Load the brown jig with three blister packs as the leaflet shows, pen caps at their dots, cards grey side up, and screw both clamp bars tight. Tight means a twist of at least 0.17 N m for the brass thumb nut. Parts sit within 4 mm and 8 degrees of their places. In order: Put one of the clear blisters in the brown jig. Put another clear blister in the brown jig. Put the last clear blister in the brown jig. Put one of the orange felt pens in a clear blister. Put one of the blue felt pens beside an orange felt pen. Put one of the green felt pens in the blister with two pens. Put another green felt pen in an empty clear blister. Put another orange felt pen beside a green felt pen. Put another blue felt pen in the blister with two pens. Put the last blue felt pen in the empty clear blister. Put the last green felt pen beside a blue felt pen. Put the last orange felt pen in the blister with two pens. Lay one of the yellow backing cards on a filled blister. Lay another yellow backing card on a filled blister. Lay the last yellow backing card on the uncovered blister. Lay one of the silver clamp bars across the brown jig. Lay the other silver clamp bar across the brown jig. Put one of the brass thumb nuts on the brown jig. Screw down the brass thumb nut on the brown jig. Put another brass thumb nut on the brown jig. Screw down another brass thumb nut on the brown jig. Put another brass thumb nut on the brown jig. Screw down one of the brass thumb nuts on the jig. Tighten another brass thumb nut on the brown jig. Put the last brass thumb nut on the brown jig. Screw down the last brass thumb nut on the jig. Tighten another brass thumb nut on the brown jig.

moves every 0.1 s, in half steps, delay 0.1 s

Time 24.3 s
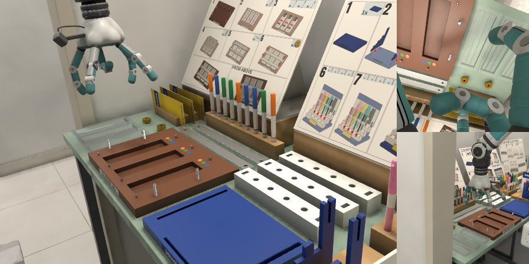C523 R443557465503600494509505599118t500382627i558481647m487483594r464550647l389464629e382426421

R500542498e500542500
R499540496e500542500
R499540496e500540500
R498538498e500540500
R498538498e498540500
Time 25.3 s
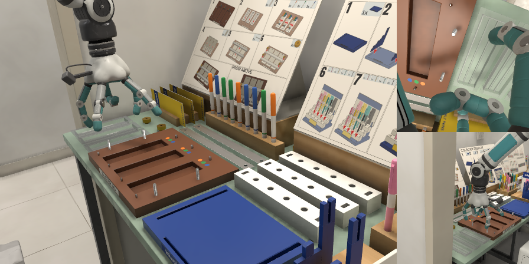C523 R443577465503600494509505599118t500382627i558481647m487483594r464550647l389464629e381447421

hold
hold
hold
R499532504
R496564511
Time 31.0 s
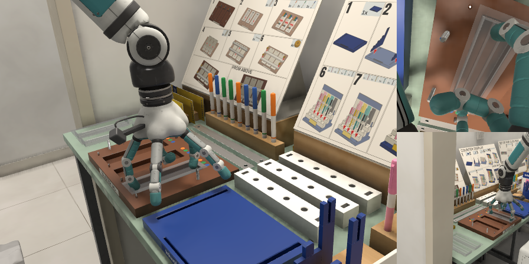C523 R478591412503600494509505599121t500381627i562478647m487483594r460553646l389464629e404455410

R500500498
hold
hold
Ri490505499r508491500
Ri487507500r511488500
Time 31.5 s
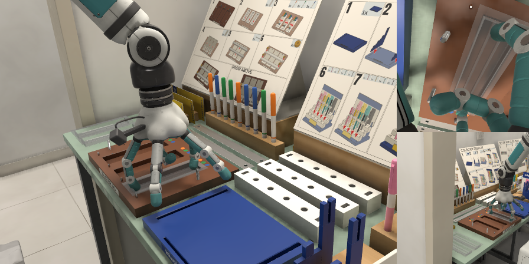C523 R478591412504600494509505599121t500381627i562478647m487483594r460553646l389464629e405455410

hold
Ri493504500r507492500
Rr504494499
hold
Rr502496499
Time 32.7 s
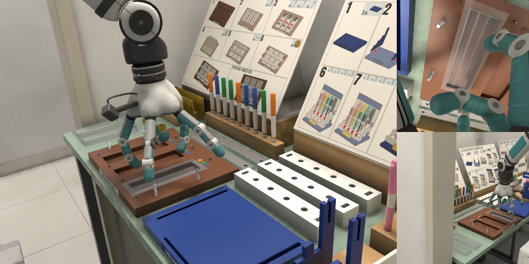C523 R474580417504600494509505599109t500381627i550485647m487483594r473539646l389464629e396451410

R441498590
R441500588
R442500587
R442500587
R441500588
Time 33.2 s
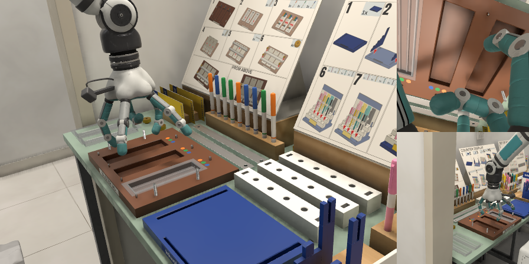C523 R459579441504600494509506599109t500381627i550485647m487483594r473539646l389464629e387449416

R441498588
R442498587
R442500587
R442502587502502502500
R446510583
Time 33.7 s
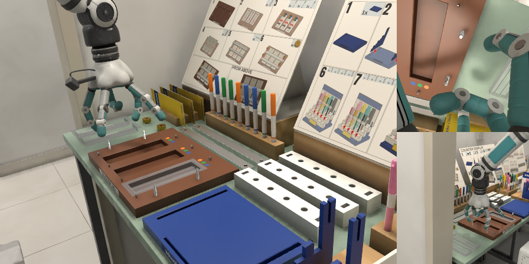C523 R444580465504600494509506599109t500381627i550485647m487483594r473539646l389464629e383448422

R452518573
R470516545
hold
hold
R501498496500500500500
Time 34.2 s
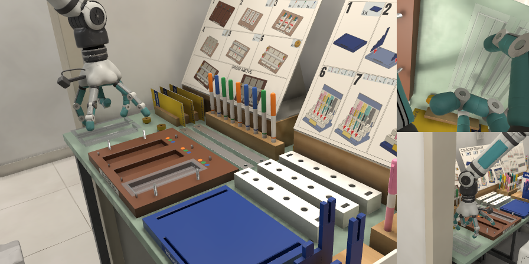C523 R434583481504600494510506599109t500381627i550485647m487483594r473539646l389464629e383450429

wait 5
R499498496
hold
hold
hold
Ri506497500r492509501
Ri508496500r491510501
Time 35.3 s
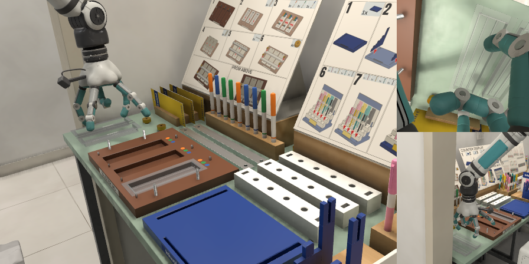C523 R434583480504600494510506599109t500381627i550485647m487483594r473539646l389464629e383450429

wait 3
Rr499501500
hold
Ri501500500
hold
hold
R502526498500498500500
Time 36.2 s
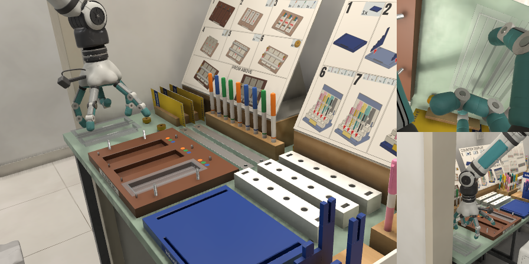C523 R434583481504600494510506599118t500381627i558481647m487483594r464549647l389464629e383450429

R502552498
R500550498
R500530498
R500514498
hold
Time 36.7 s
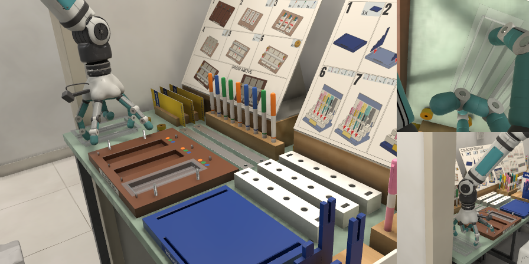C523 R435591481503600493509506599118t500381627i558481647m487483594r464549647l389464629e388453434

hold
hold
Ri510496500r494509500
hold
hold
Ri508497499r494507499
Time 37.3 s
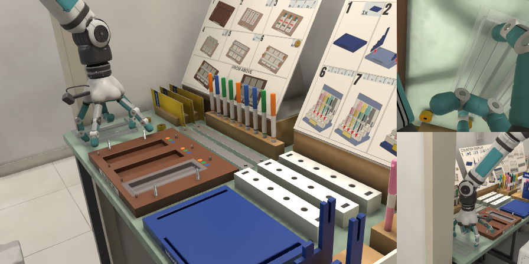C523 R435593481504600494509506599121t500381627i563480647m487483594r462554647l389464629e388453435

Ri512495498r490510498
Ri515493497r488512497
Ri515492497r487511497
Ri515491497r486511497
Ri514489497r485510497
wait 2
R500478498
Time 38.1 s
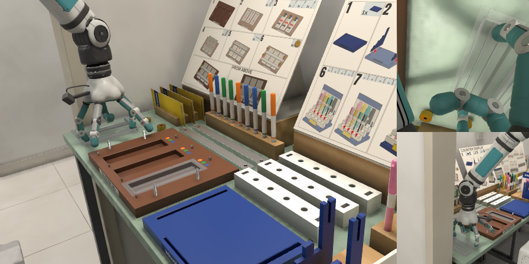C523 R435593481504600494509506599121t500381627i563480647m487483594r461554647l389464629e388453435

R501456496
R506432489
R514424477
R531444451
R544476428
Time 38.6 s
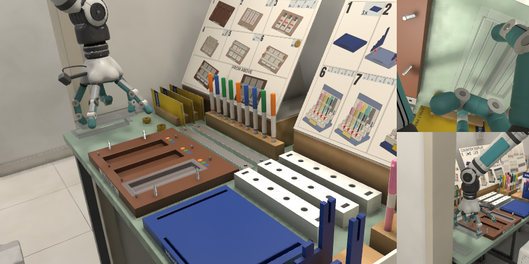C523 R437579477504600494509506599121t500381627i562479647m487483594r460553647l389464629e382449427

R552494418
R554498415500500500500
R554500413
R554498413
R554498415
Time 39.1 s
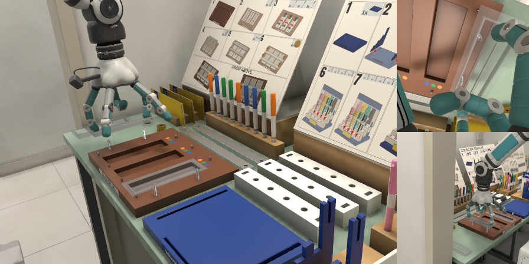C523 R451577455503600495509505599121t500381627i562479647m487483594r460553647l389464629e383448419

R554500415
R554500415
R552504418
R543530432
R531554451
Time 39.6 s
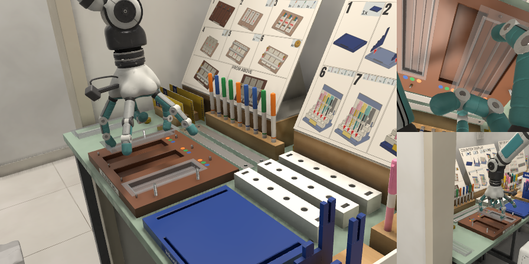C523 R465578433503600495509505600121t500381627i562479647m487483594r460553647l389464629e388449414

R517540474
R506514491
hold
hold
hold
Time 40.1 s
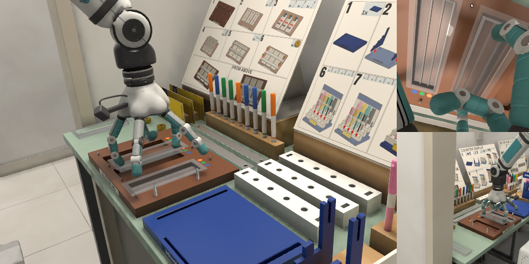C523 R468585428503600494509506599121t500381627i562479647m487483594r460553647l389464629e396451414

hold
R498498500
hold
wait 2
R498508498500498500500
R498516498
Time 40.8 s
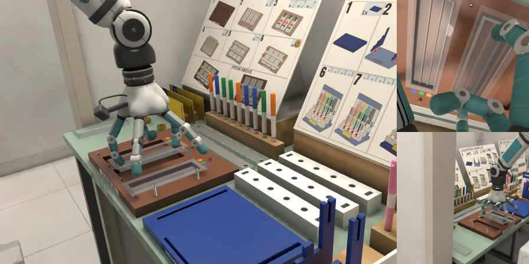C523 R468585429504600494509506599121t500381627i562479647m487483594r460553647l389464629e396451414

R498518498
R500514498
R500512498
R500510498
R498508500
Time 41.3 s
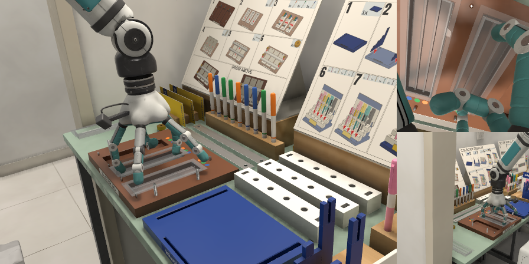C523 R468590429503600494508506600121t500381627i562479647m487483594r460553647l389464629e398453415

R498504500
R500502498
R500500498
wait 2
Ri487505500r510490500
Rr510489500
hold
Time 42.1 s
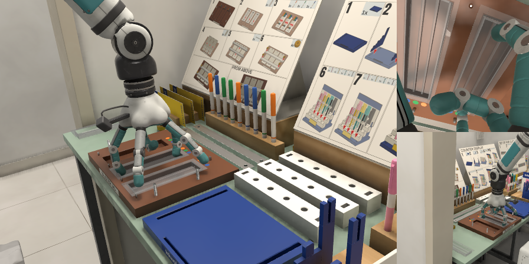C523 R468591429504600494508506600121t500381627i562479647m487483594r460553647l389464629e399453415

hold
Ri494501499
Ri496501499
hold
Ri498499500
Ri499499500
Ri500498500
Rr499500500
hold
R498492498
R495458503
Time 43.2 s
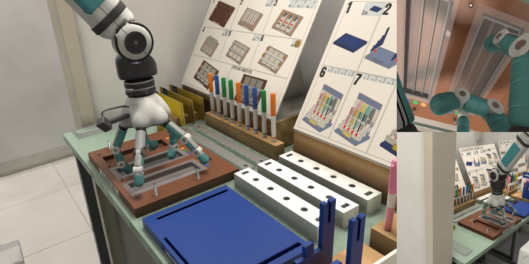C523 R468591429503600494508506600112t500381627i550485647m487483594r470543647l389464629e399453415

R489428515
R470440543
R451472571
R444494583
R444498585
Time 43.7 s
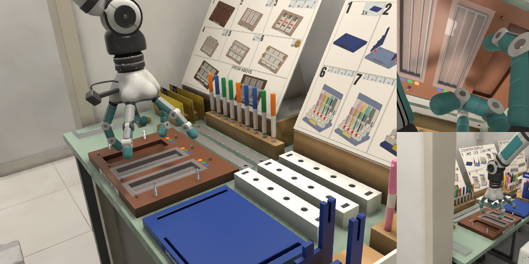C523 R462580438504600494508506600112t500381627i549484647m487483594r469543647l389464629e389449416

R444500585
R444500583
R444498583
R444498585
R444498585
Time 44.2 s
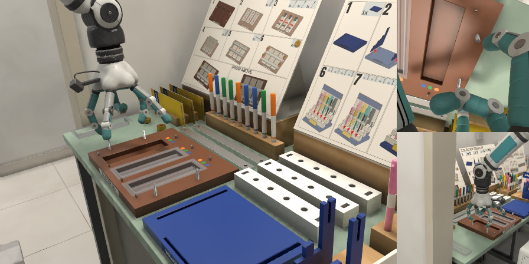C523 R447580461504600493508507599112t500381627i549484647m487483594r469543647l389464629e384448421

R444500583
R444500583
R446502585
R447510580
R453518569
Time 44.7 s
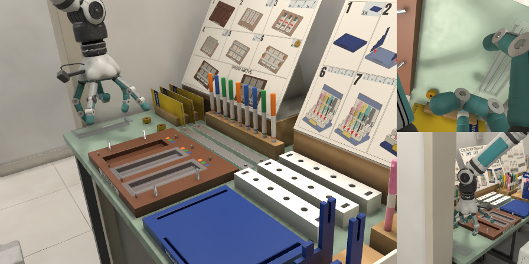C523 R433580484504600493508506599112t500381627i549484647m487483594r469543647l389464629e382450429

R471514539
R490504512
R500500498
hold
hold
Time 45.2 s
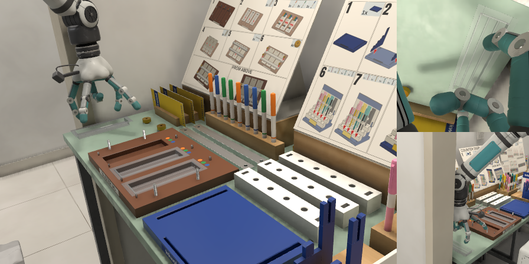C523 R426582494504600494508506600112t500381627i549484647m487483594r469543647l389464629e382452435

hold
Ri509497500r495507499
hold
hold
hold
Ri501500500
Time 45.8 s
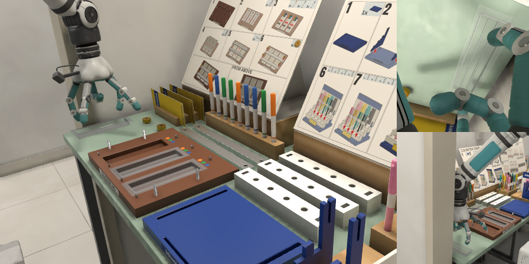C523 R426583494503600494508506600117t500381627i557481647m487483594r465549647l389464629e382452435

hold
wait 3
R500526498500502500500
R498552498
R498550500
R498530498
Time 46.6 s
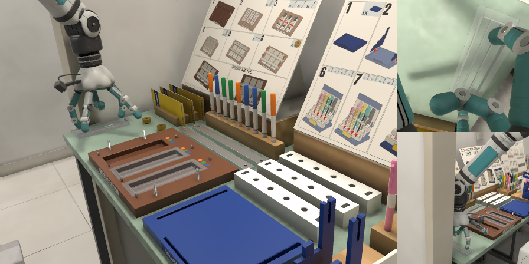C523 R426590494503600493509506599118t500381627i558481647m487483594r464550646l389464629e384454438

R499514496
hold
R500498498
hold
Ri510497500r494508500
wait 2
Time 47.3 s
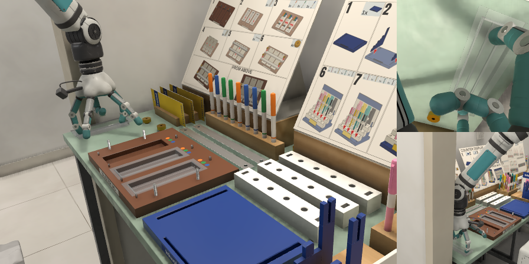C523 R426593494503600494509506599119t500381627i560481647m487483594r463551647l389464629e386455441

Ri508497499r494507500
Ri512494498r492509499
Ri515492497r489511498
Ri515491497r487512497
Ri514490497r487511497
Ri514488497r486510497
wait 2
R500476498
R501450496
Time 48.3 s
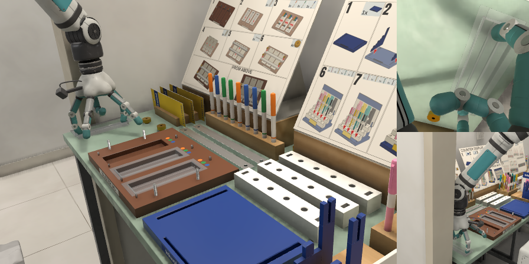C523 R426593494504600494509506599121t500381627i562479647m487483594r461554647l389464629e386455441

R510426482
R521424465
R538448439
R554480417500500500500
R561498408
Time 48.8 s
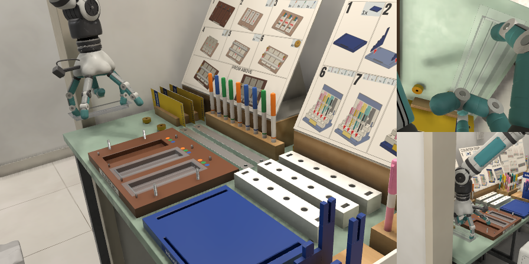C523 R431577487503600494509506599121t500381627i562479647m487483594r461553647l389464629e381449429

R561500408
R560500406
R560498406
R560498406
R559504408
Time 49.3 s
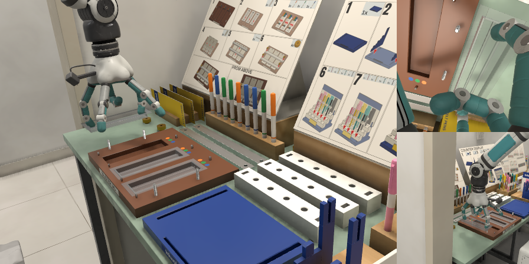C523 R447577463503600495509505600121t500381627i562479647m487483594r461553647l389464629e383448421

R549530422
R539552441
R522542467
hold
R497500496
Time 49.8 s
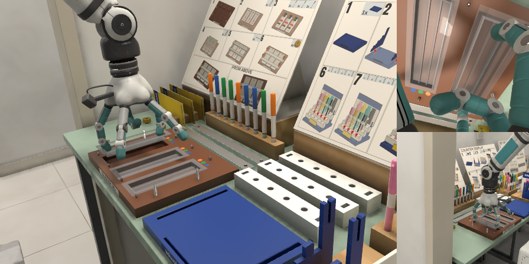C523 R458585445503600494509505599121t500381627i562479647m487483594r461553647l389464629e391450419

hold
R500498498
hold
hold
R500498498
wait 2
R500508498
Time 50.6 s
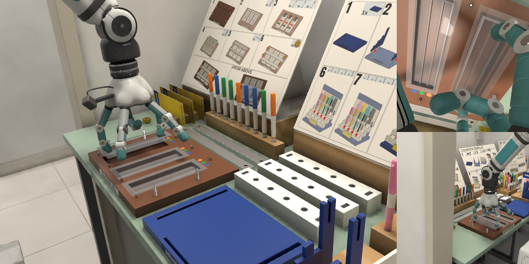C523 R458585445504600494509506599121t500381627i562479647m487483594r461553647l389464629e391450419

R500516498
R500518498
R498516498
R498514498
R500512500i510500499r494509499
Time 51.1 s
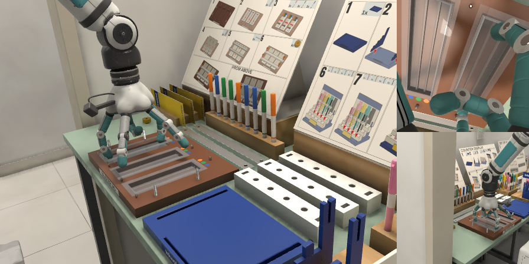C523 R458589445504600494509506599121t500381627i562478647m487483594r461553647l389464629e393451420

R500506500i515499498r492513498
R500504498i517499497r491514497
Ri517498497
Rr489513497
Ri516495497r488512497
hold
Ri488502500m501501508r506489500
Ri485502500m503504513r507486500
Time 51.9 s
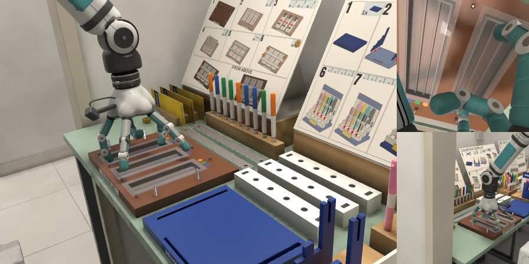C523 R458591445504600494508506600121t500381627i564481647m487483594r462555647l389464629e395452420

Rm503504512
Rm503503510
Ri495500500m502501508r501495500
Ri495499500
Ri497498500m501501506r498498500
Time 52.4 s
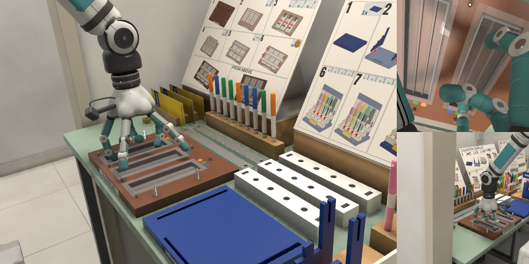C523 R458591445504600494509506599110t500381627i552483648m491487609r469544647l389464629e395452421

Ri498497500m500501506
Ri500497500r497499500
Ri501496500m501501505r496500500
hold
hold
R499474496
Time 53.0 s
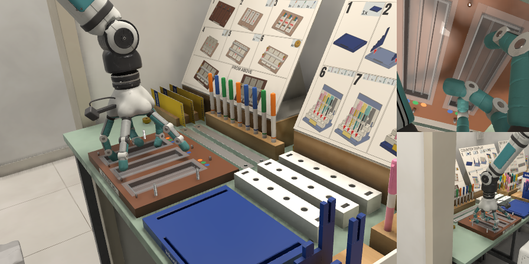C523 R458591445503600494509506599109t500381627i552483648m492488618r468544647l389464629e395452421

R499450496
R501438496
R499444496m501501505r500498500
R500466498
Rm501502505
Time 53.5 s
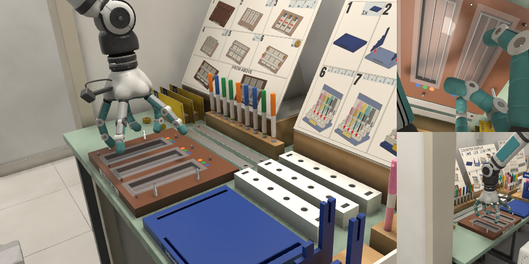C523 R458580445504600494509506599110t500381627i552479648m492489620r465544647l389464629e387449417

R500498500m501502505
hold
hold
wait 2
R497498496
hold
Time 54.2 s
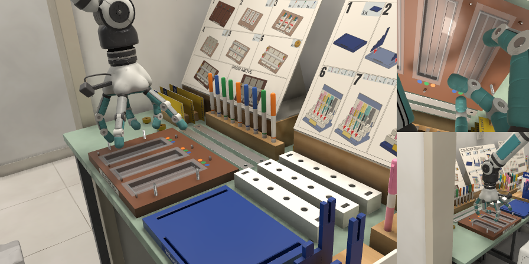C523 R458578445504600494509506599107t500381627i552479648m494491628r465543648l389464629e387448417

hold
R500500498
hold
Rt500506505i517498499m505507509r511491499l507502506
Rt500521516m506509508l513504510
Rt500521515i517498498m505508505r510491499l514504510
Rt500524514i516496497m505507503r505494500l515505509
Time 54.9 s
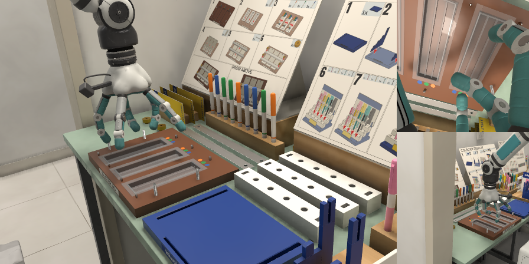C523 R458579445504600494509506599092t500389633i563478648m497496634r473537647l394466634e387448417

Rt500526511i516495496m505507504r502497500l515505508
Rt500528508i516495495m506508505l516505507
Rt500530506i516495494m506508505l516505506
Rt500525502i515495493m506508504l516505505
Rt500521499i513496494m506508504l516505504
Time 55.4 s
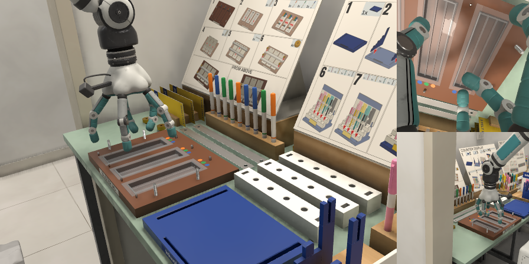C523 R458579445504600494509506599062t500431652i586472642m505507639r477532647l417473646e387448417

Rt500515497i510497495m506508503l516505503
Rt500512496i507498497m506509503l516505502
Rt500511496i505498498m506509503l516505502
Rt500507497i505498498m507509502l516505500
R503496504507512493500i505498497m507509502l516505499
